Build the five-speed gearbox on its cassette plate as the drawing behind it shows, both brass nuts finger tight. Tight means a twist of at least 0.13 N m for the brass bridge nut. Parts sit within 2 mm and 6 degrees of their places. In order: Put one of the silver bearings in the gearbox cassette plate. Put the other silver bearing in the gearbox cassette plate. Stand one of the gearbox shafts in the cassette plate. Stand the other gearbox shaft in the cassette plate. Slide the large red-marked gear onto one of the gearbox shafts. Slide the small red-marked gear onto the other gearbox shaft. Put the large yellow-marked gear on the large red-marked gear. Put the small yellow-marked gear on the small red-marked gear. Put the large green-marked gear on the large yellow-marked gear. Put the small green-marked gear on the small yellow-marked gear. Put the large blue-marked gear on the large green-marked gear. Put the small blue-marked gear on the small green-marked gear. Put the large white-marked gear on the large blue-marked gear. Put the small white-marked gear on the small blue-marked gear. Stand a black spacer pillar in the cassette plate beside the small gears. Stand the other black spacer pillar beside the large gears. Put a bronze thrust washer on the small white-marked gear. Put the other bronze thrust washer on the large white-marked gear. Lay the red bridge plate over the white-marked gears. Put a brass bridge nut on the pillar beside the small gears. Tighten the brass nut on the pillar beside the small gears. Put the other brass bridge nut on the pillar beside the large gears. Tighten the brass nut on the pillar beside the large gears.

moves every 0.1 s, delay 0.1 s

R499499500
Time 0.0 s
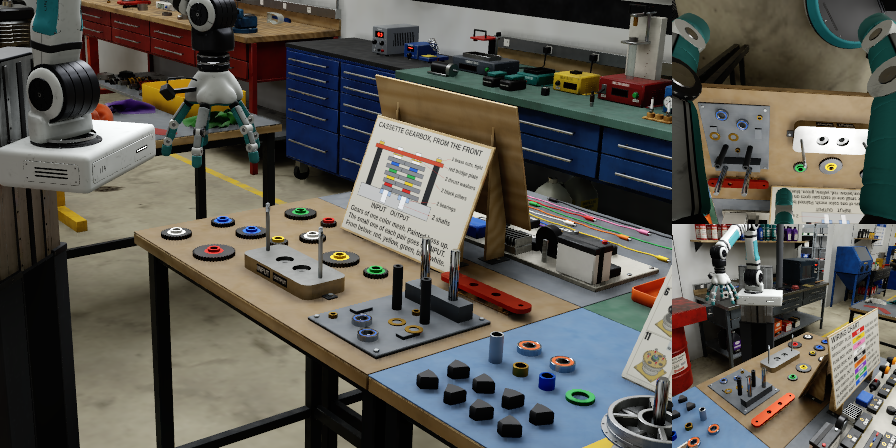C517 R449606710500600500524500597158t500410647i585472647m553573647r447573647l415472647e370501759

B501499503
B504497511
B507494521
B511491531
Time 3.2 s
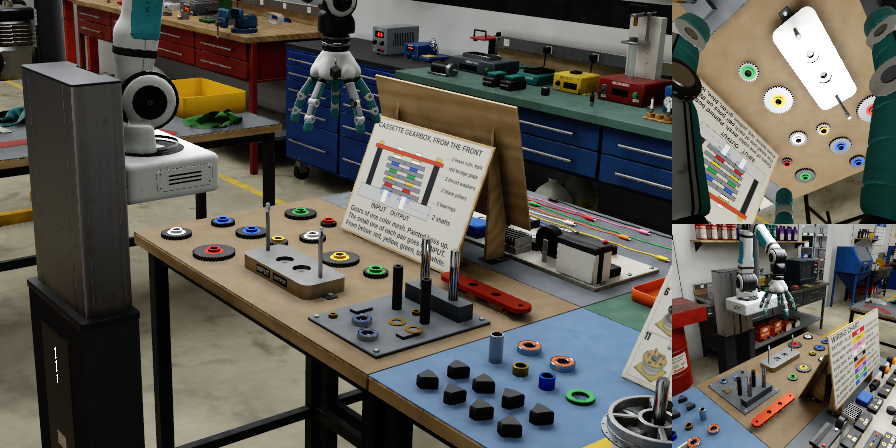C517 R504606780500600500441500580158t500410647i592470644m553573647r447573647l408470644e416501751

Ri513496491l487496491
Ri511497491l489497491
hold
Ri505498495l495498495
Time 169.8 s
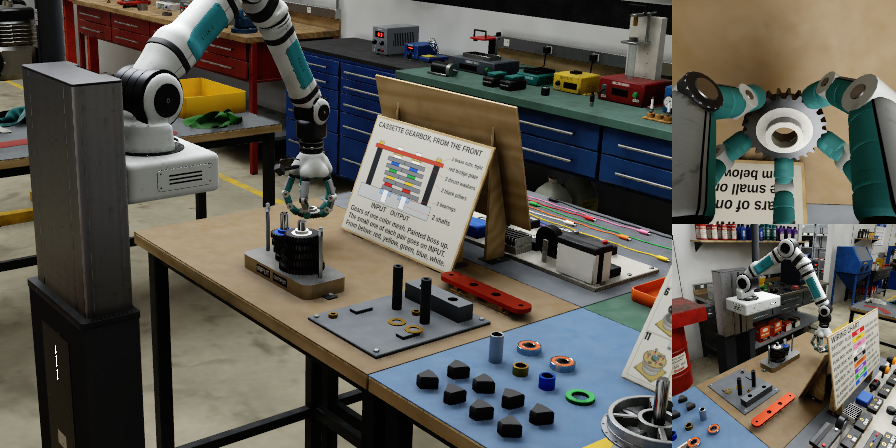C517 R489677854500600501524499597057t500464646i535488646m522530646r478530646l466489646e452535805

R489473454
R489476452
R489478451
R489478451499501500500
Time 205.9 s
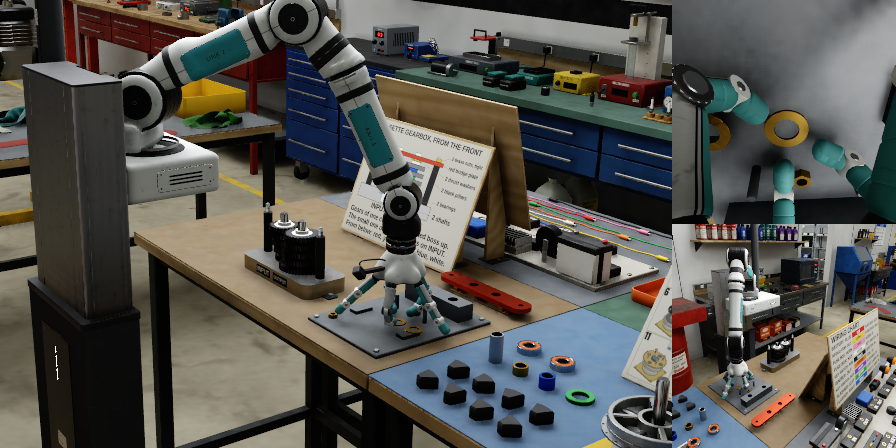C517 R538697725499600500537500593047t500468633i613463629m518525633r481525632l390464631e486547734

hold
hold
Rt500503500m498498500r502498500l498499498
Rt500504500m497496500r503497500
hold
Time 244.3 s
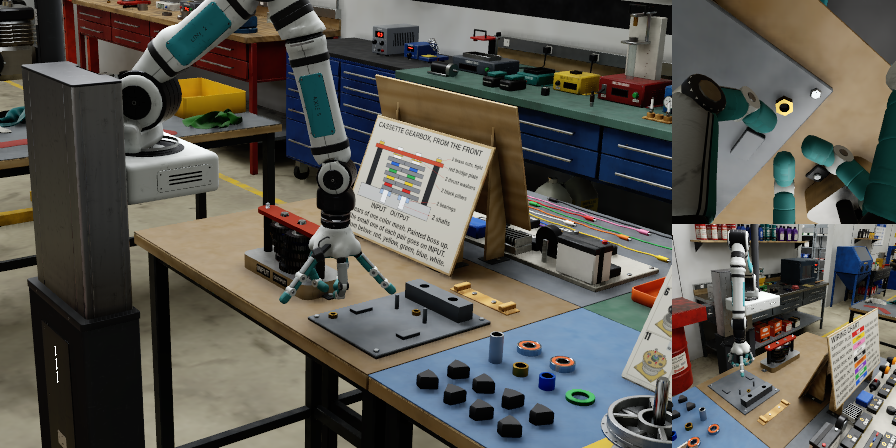C517 R505686731499600500470500595029t500477632i613464629m513518633r487518632l388464630e472527737

hold
hold
R500507500500502500500
R500516500500503500500
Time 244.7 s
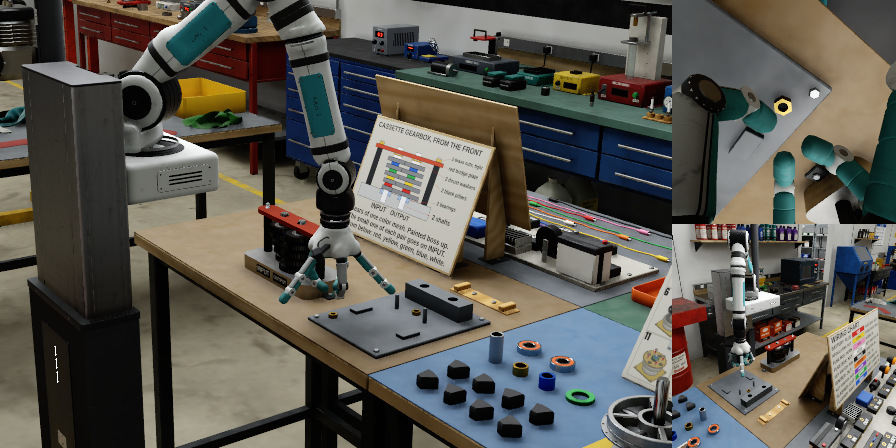C517 R505686731499600500470500595029t500477632i613464629m513518633r487518632l388464630e472527737

R499522500500502500500
R500523500
R499519500500501500500
R499514500
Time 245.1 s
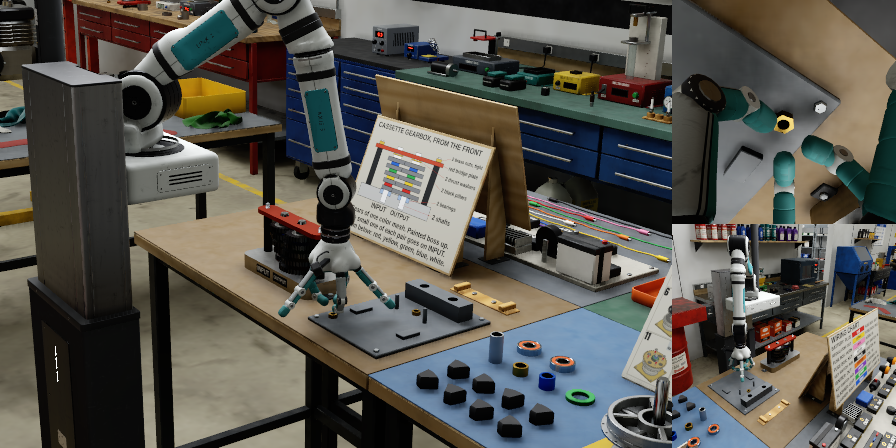C517 R505695731499600500473500596029t500477632i613464629m513518633r487518632l388464630e478534736

R499507499
hold
hold
hold
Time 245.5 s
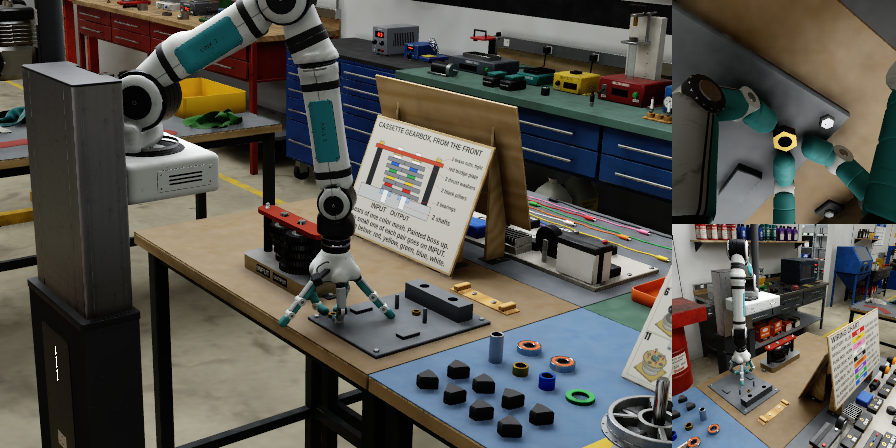C517 R505699731499600500474500596029t500477632i613464629m513518633r487518632l388464630e480537736

R499499500500501499500t500503500m498497500r502497500
R499499500500502499500t500505500m497496500r503496500
R499499500500503500500m497496500
R499499500500503500500t500505500m497496500r503496500
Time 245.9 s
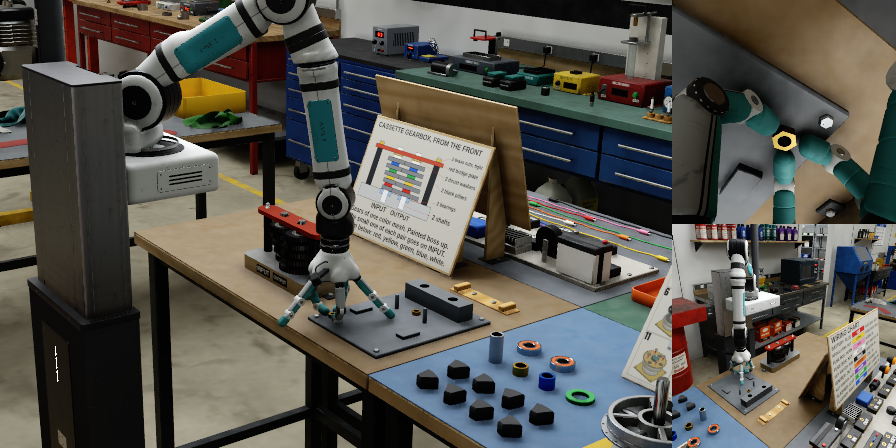C517 R505699731499600500476500597022t500481633i613464629m511515633r489516632l388464630e480537735

R499500500500502500500t500505500m497496500r503496500
R499500500500502500500t500505500m496496500r503496500
Rt500500499m499499499r500499499
Rt500502497i499500501m498498497r501498497l501500500
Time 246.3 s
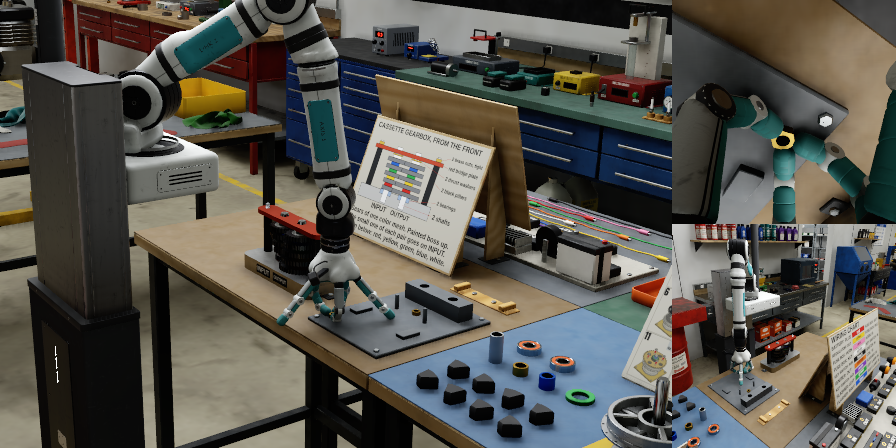C517 R505699731499600500479500598015t500485634i613464629m509512634r491513633l388464630e480537736

Rt500504496i496501504m497497496r502497496l504501503
Rt500505496i492502507m497496496r503496497l506502505
R499499500i502499498m497497497r503497498l498499498
Ri502499498l498499498
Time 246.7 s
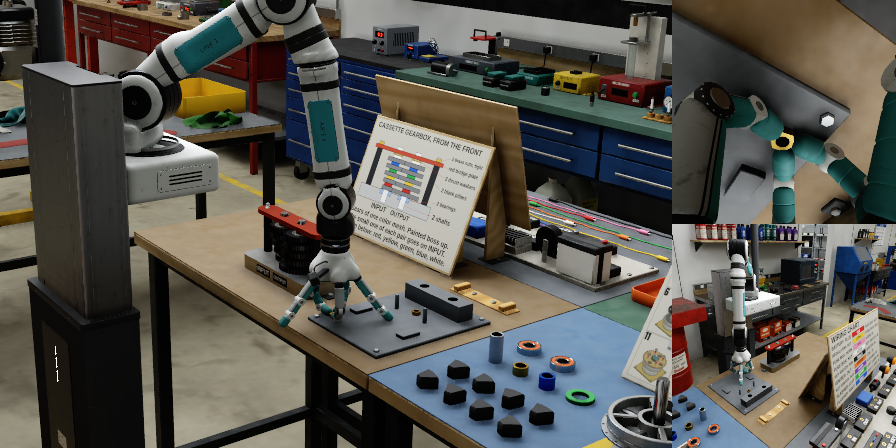C517 R505699731500600500479500598014t500485632i608465634m509512632r491512632l393465634e480537736

Ri502499498l498499498
Rt500504498i502499498l498500498
hold
Rr503496497
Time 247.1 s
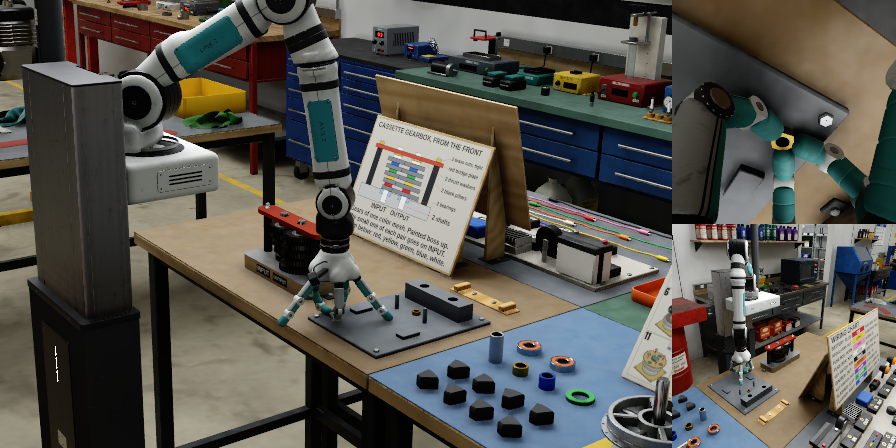C517 R505699731500600500479500598014t500485632i612463630m509512632r491513632l392465634e480537736

hold
hold
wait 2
R499497500
R499493500
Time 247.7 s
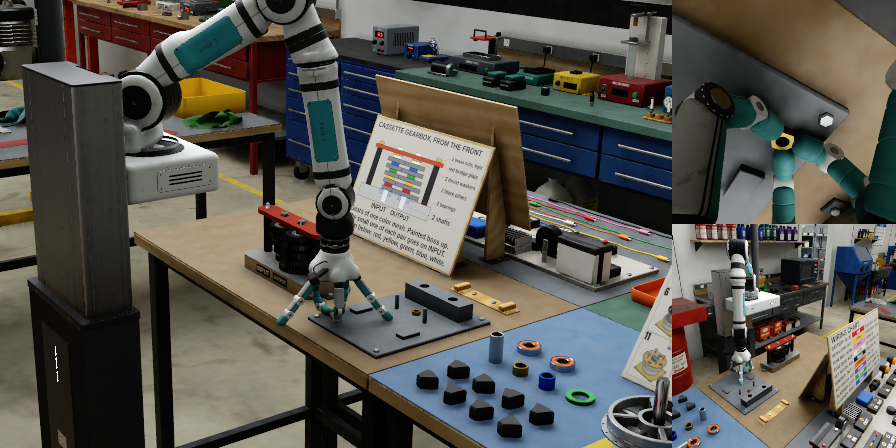C517 R505699731500600500479500598014t500485632i613463629m509512632r490512632l392465634e480537736

R499486500i502500498l498499498
R499478500l498499498
R499467500l498499498
R499457500l498499498
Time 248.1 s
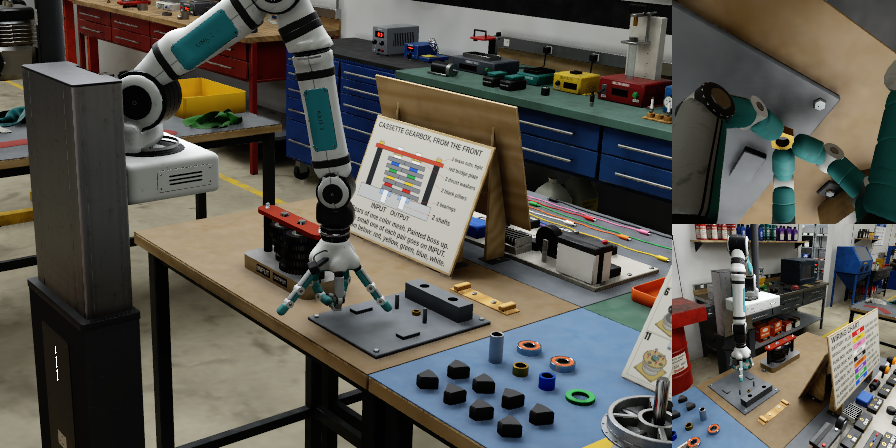C517 R505691731499600500479500598014t500485632i613464629m509512632r490512632l395466636e476532736

R498452503500498500500l498499498
R495453508500494500500i502499498l498499498
R489460520500487500500
R484469531500479501500
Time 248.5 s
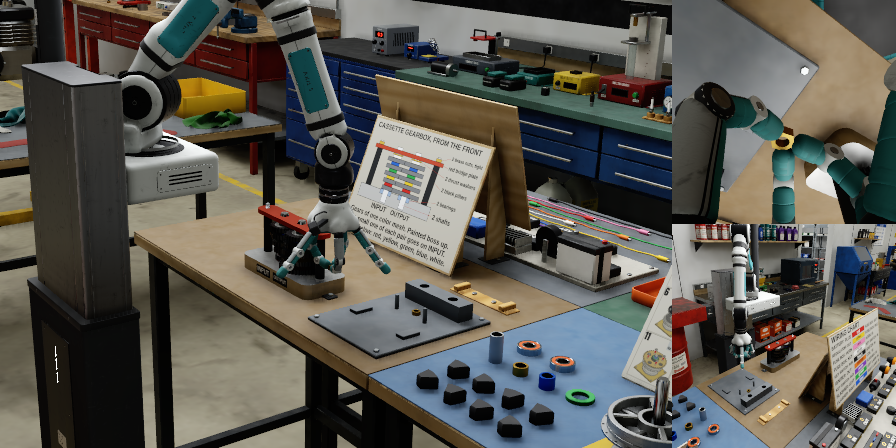C517 R504671734500600500473500596014t500485632i613463629m509512632r490512632l396466637e462518740

R481479540500472501500
R479487544501469500500
R479491546501468500500
R480493547501467501500
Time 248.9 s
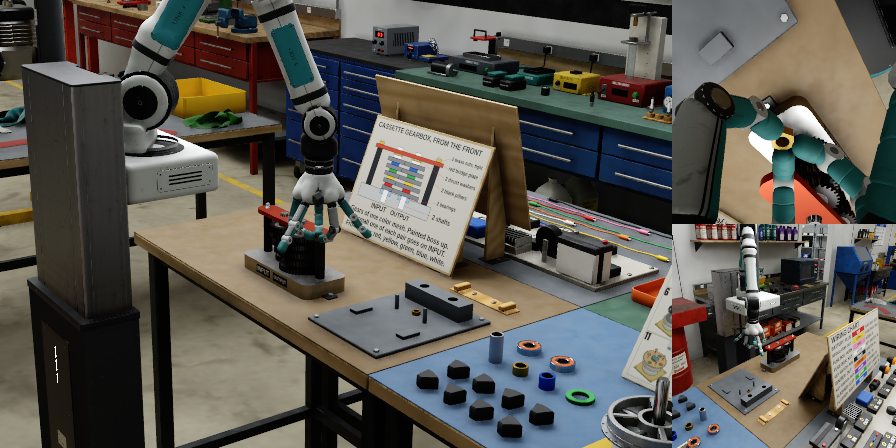C517 R495663752500600499436501576014t500485632i614463628m509512632r490512632l397466638e450510749

R483494549501467501500
R486493550501467500500
R485493550501468500500
R482494548501468500500
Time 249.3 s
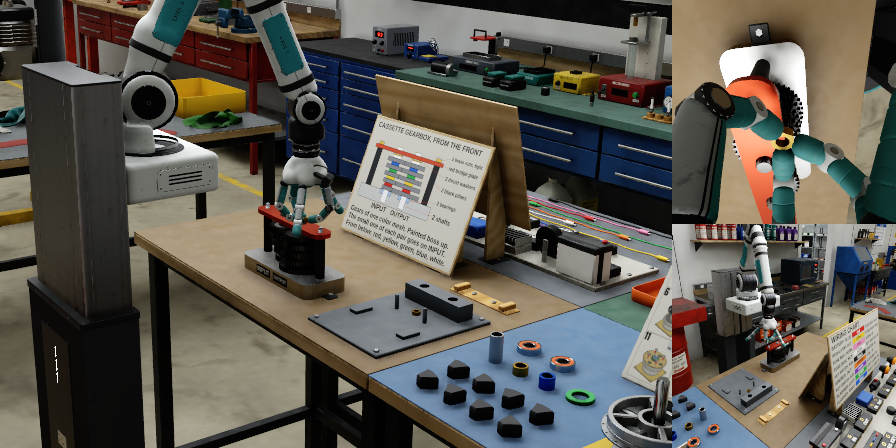C517 R488660773500600499407500536014t500485632i614463628m509512632r490512632l397466638e443507758

R479494547501468501500
R476493546501469501500
R473493544502469501500
R470493541502468501500
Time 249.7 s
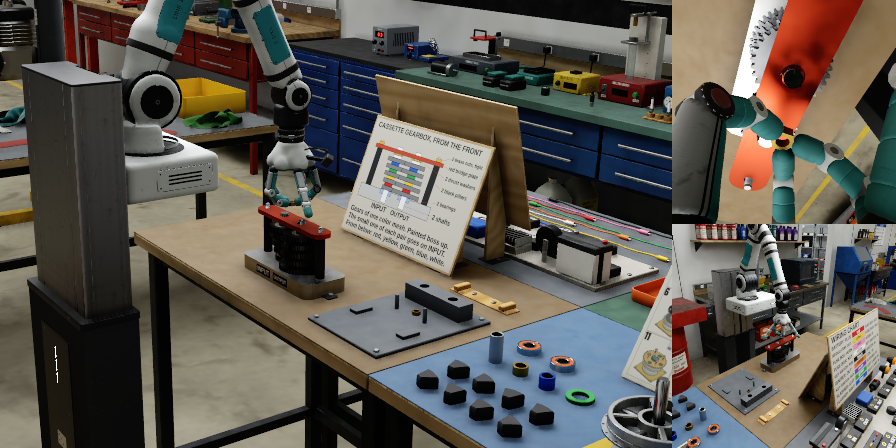C517 R478657794500600499401500488014t500485632i614463628m509512632r490512632l397466638e437506766

R472494538501470500500
R476494535501473500500
R484496526501480501500
R492498516501488501500
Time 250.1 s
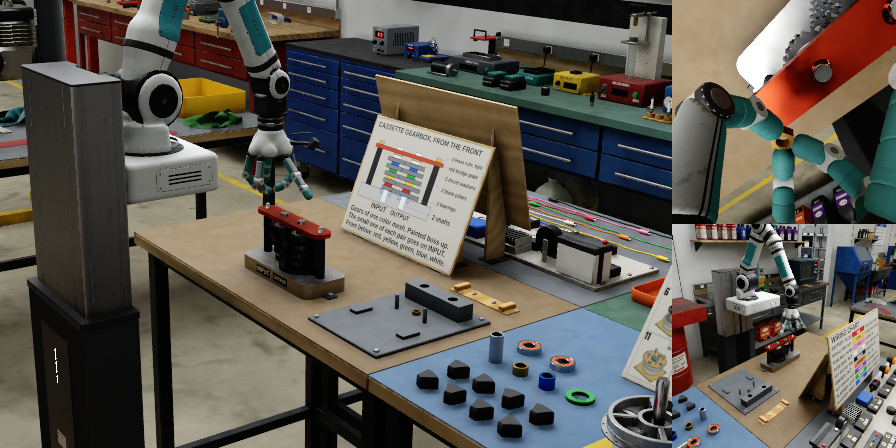C517 R467654811501600499415500448014t500485632i614463628m509512632r490512632l397466638e430506770

R497499508501493501500
R498499504
hold
R500499499501500500500
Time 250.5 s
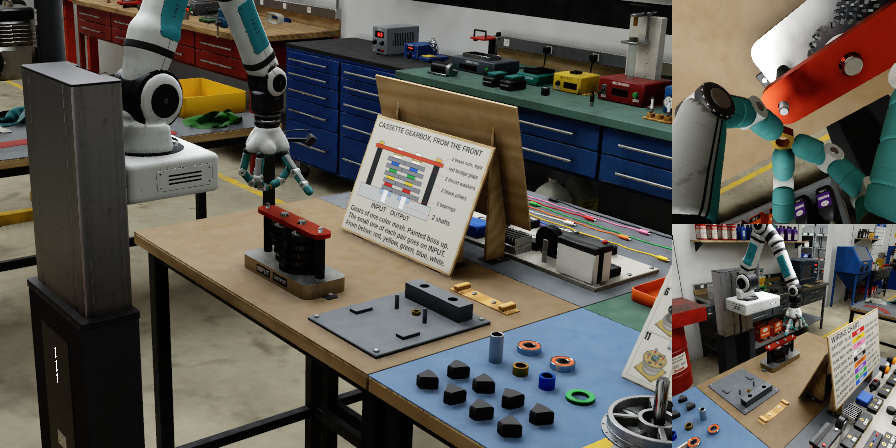C517 R465654814500600499420499440014t500485632i614463628m509512632r490512632l397466638e429506772

hold
hold
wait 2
R500499498
R500499497
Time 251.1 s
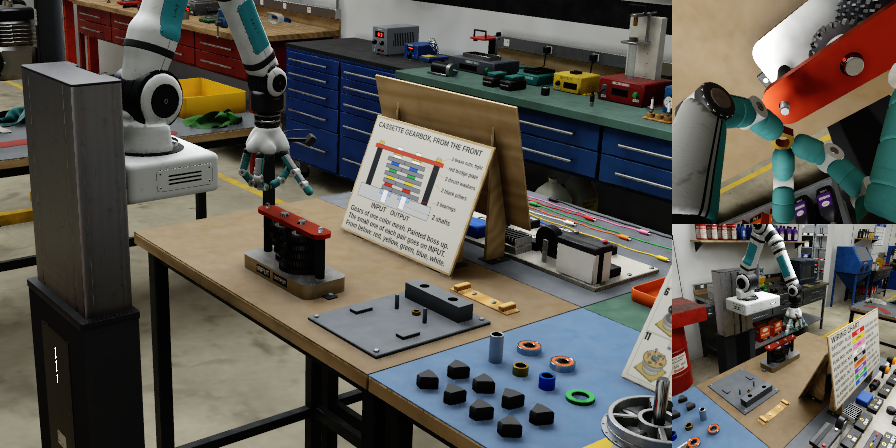C517 R465654814500600500420500440014t500485632i614463628m509512632r490512632l397466638e429506772

hold
hold
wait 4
R500509498
R499518498
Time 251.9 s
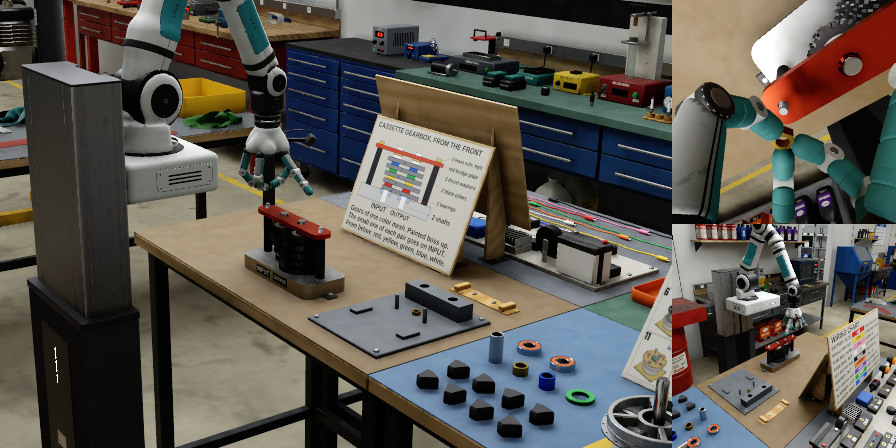C517 R465654814500600500420500440014t500485632i614463628m509512632r490512632l397466638e429506772

R500520499
R500516499
R500512498
R500508498
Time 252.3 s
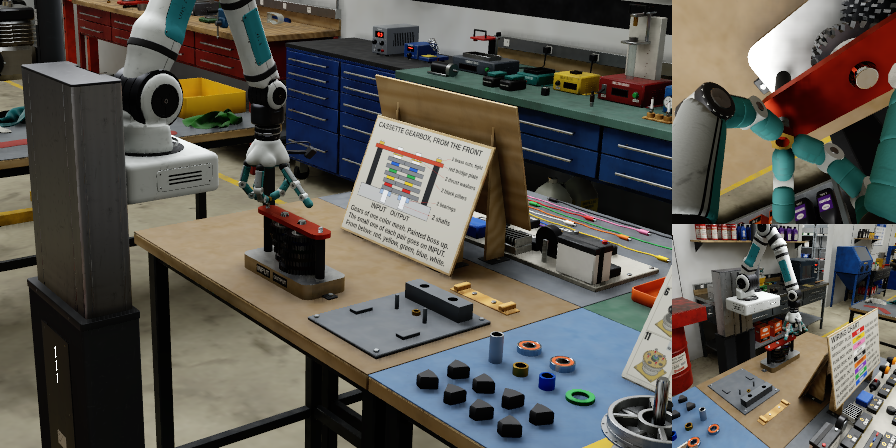C517 R465662814500600500420500440014t500485632i614463628m509512632r490512632l397466638e434509778

R500504498
hold
hold
R500500499500522500500
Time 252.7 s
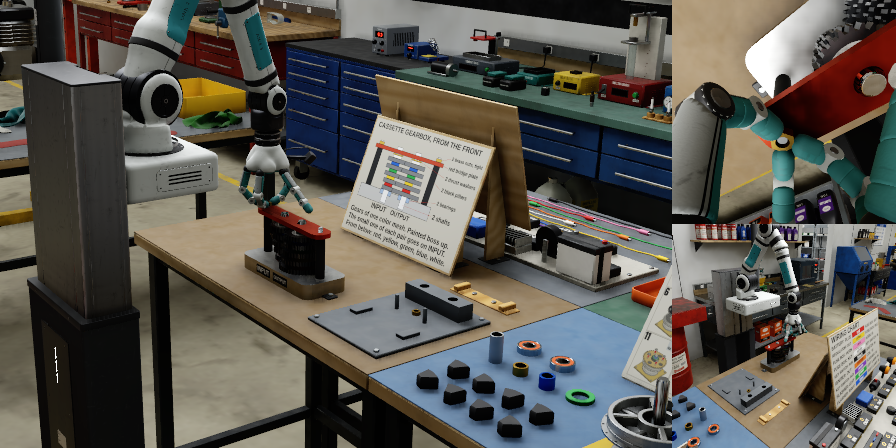C517 R465664814500600500420500440014t500485632i614463628m508512632r491512632l397466638e436510780

R500500499500544500500
R500500499500551500500
R500500498500552500500
R500500498500553500500
